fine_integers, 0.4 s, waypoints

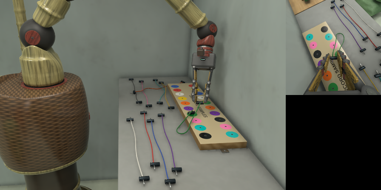R 609 -299 97, -27 -36 -89, -72 69 -6, 28. Base. Camera 55 -1056 475, 35 86 -37, 93 -37 0
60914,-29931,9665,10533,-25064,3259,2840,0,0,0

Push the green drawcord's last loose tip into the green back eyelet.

66135,-22333,8665,13418,-20115,6673,2651,11,52,1
